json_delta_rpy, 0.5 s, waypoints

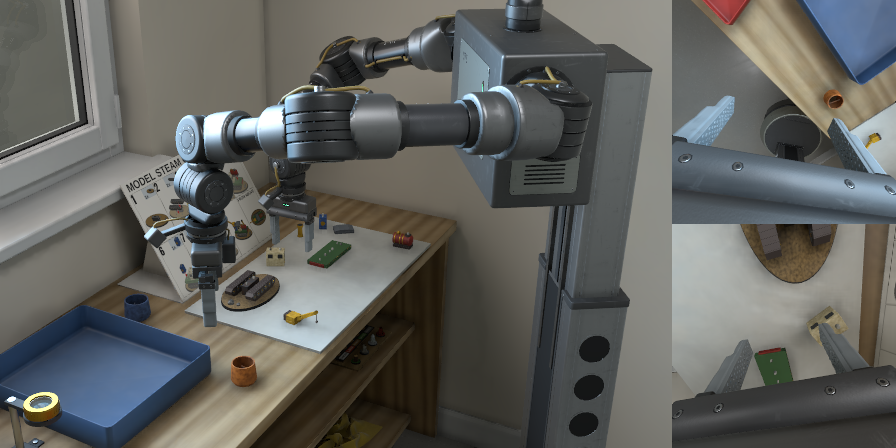R 449 -383 88, 0 0 -100, 84 -54 0, 78. L 611 215 276, 0 0 -100, 0 -100 0, 110. Base. Camera 529 1555 1034, -9 -90 -42, -100 9 0

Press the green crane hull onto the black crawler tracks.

{"right": {"position": {"x": -89.7, "y": -71.4, "z": -20.6}, "rotation": {"roll": 0.0, "pitch": 0.3, "yaw": -0.9}}, "left": {"position": {"x": -0.3, "y": 0.0, "z": 0.1}, "rotation": {"roll": 0.0, "pitch": -0.1, "yaw": 0.0}}, "base": {"forward": -0.1, "left": 0.0, "turn_left": 0.0}}
